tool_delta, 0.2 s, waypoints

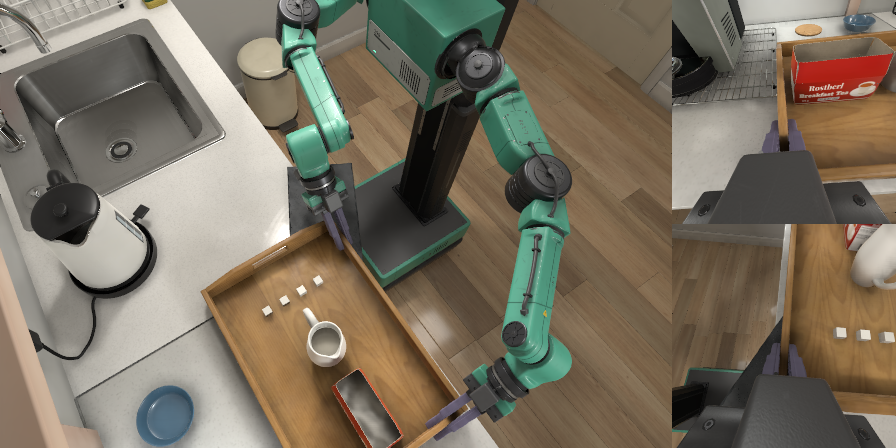R 16 892 433, 32 82 -47, -84 2 -54, 11. L 178 896 68, -69 59 -43, -54 -2 84, 11. Camera 935, 0 88 47, 100 0 0

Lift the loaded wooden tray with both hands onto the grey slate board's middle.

R498496493502502502489 L510505492501497503489
